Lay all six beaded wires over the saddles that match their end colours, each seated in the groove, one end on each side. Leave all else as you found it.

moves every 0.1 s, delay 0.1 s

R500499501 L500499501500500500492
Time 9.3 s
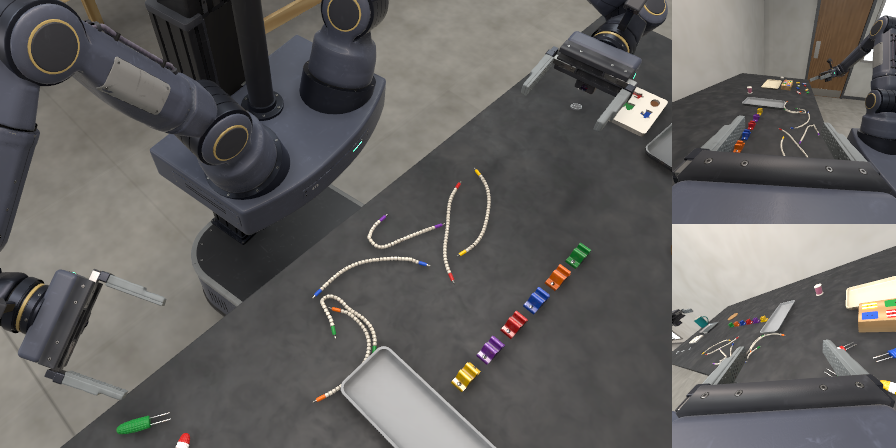C556 R437666315593527475466534412110e413597379 L581648402435514425424501566110e565606491

L496503498502499499500
L490508494504496498477
R499499501 L482514488508493496500
L477519483511491495462
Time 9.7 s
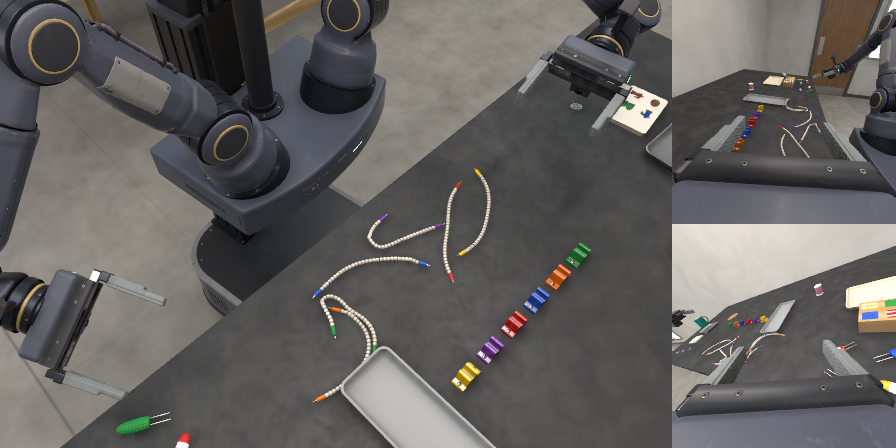C556 R438666315593527475466535413110e413597379 L579651400438518423422500563101e564604491

L473523480513490494500
L472525479513489494475
L472525480514489493500
L473525481514489493482
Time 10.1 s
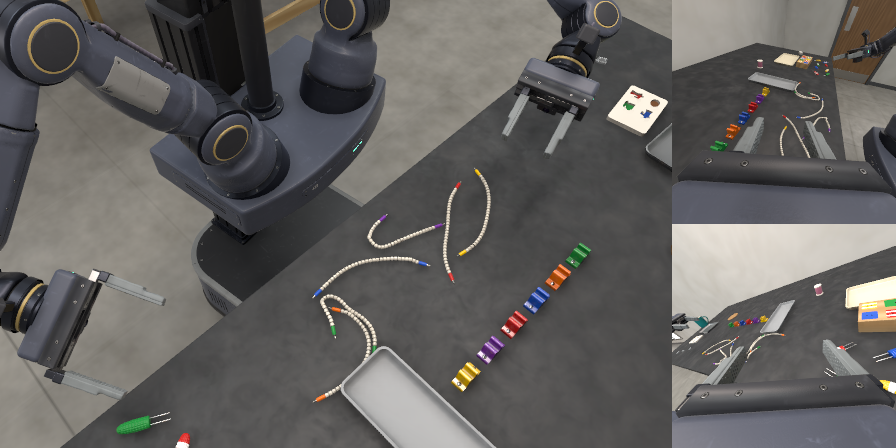C556 R437666315593527475466535413110e413597379 L567661391452537421414496550055e556598491

L475523483514489493500
L475523483514488493485
L477522484513488494500
L477523484513489494500
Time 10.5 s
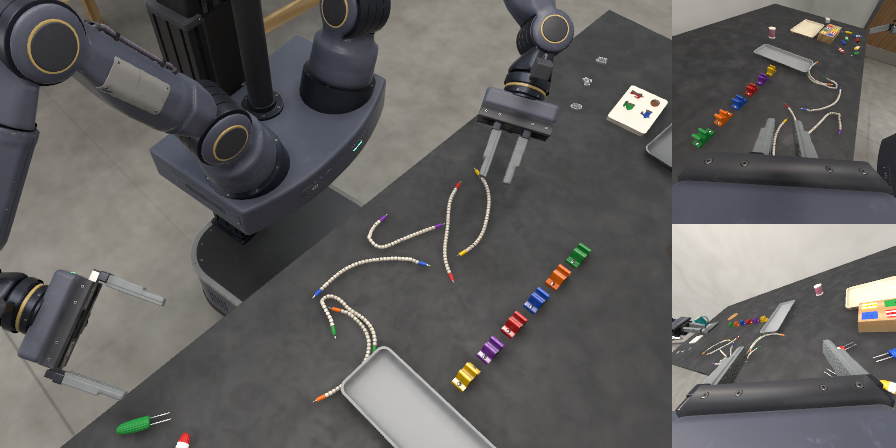C556 R437666315593527475466535413110e413597379 L557671384469557424406497535026e548593487

L476524483512491495500
L472526481509492495500
L474524483507494496500
L481519488505496497500
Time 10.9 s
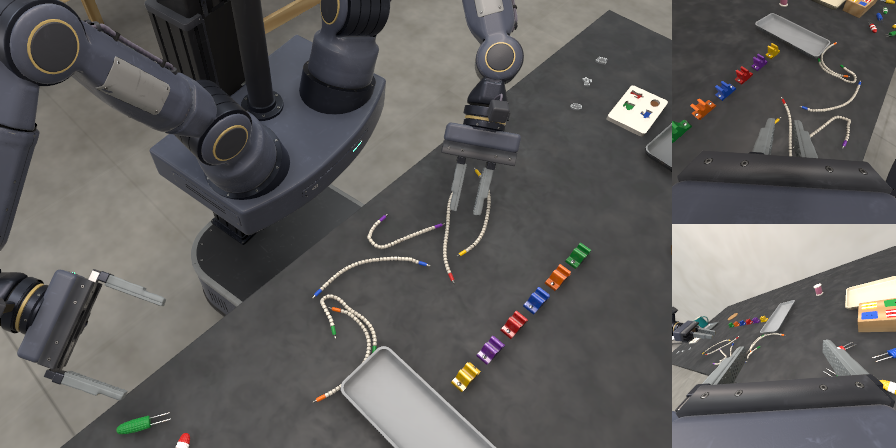C556 R437666315593527475466535413110e413597379 L548680377482568429403498524026e542591478

L490511493503497499500
hold
L499500501
hold
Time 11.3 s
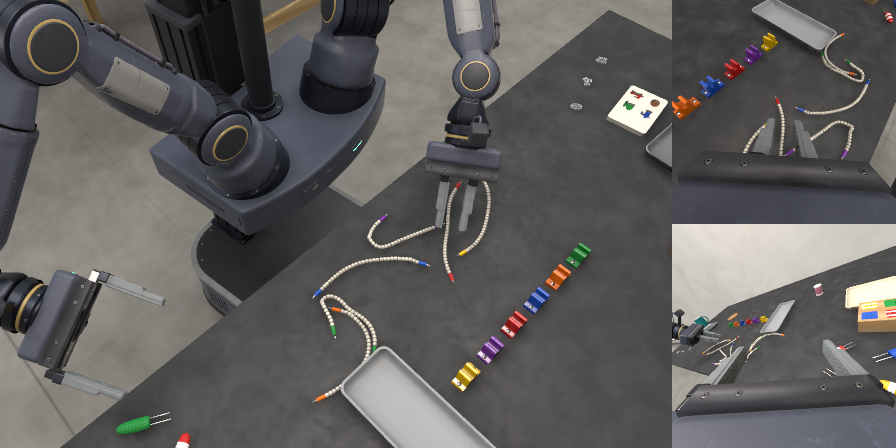C556 R437666315593527475466535413110e413597379 L543686373486572432402500519026e538592471

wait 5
L500498502
hold
hold
L499501501500500500492
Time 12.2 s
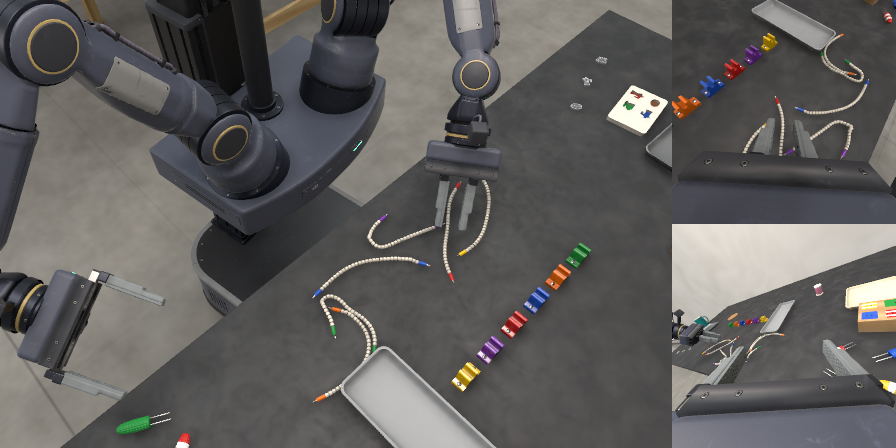C556 R437666315593527475466535413110e413597379 L542685373486572432402500519026e538592471

L499507499
L499514496
L499518495
L498518495
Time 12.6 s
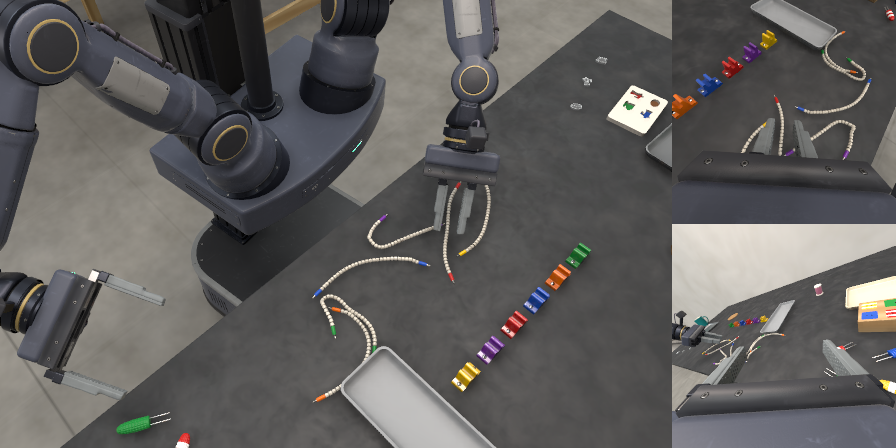C556 R437666315593527475466535413110e413597379 L542688373486573433402500519023e540593469

L499515498
L500512500500500499500
hold
L499502501
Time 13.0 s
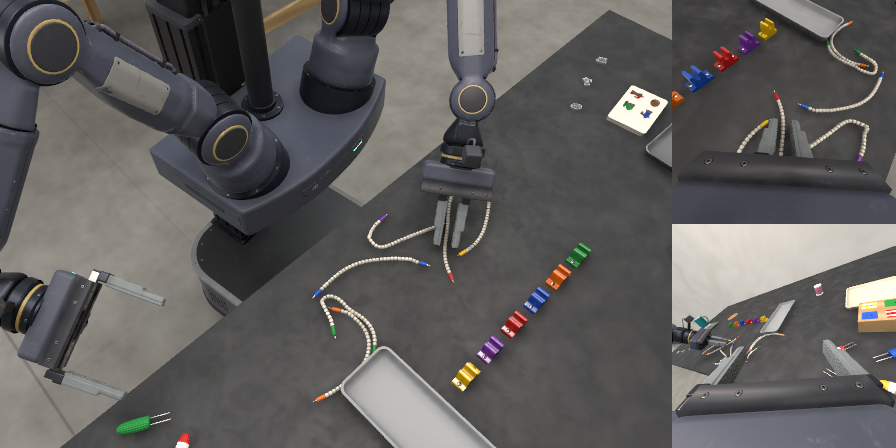C556 R437666315593527475466535413110e413597379 L542695371487573433402500519018e546597466

hold
L500500501500500500482
hold
hold
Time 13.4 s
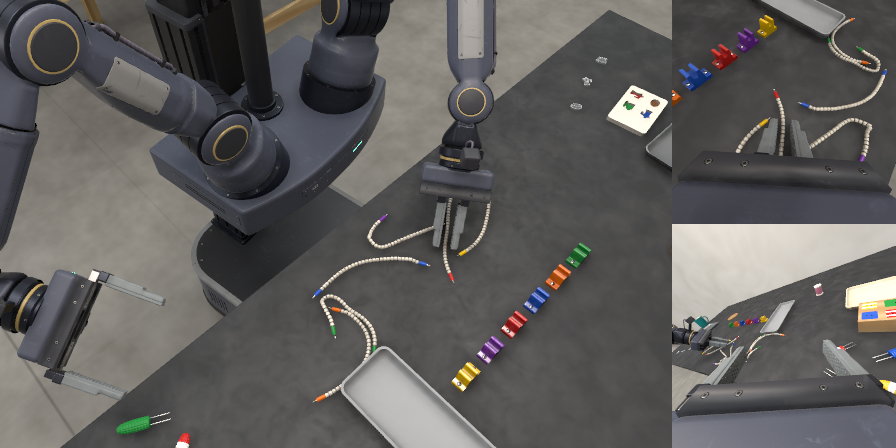C556 R437666315593527475466535413110e413597379 L542696371487573433402500520018e546597466

hold
hold
hold
hold
